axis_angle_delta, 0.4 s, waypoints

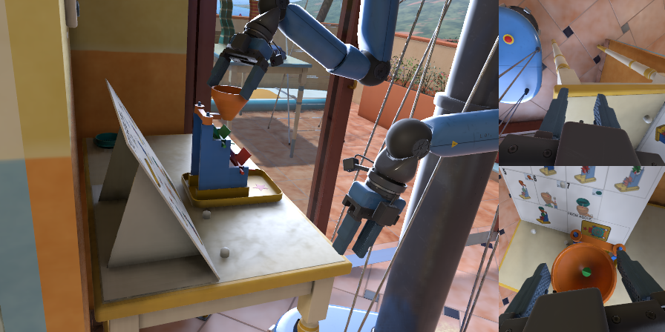R 441 -180 267, 52 27 -81, 46 -89 0, 94. L 307 178 51, 29 -4 -96, 96 -3 29, 38. Base. Camera 758 700 471, -37 -84 -39, -93 36 9

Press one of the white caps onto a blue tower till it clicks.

right position: -1.4 -1.8 3.3
left position: 5.2 -2.3 0.5; rotation: -0.50 0.86 0.01 5.6
base: 0.0 0.0 0.0
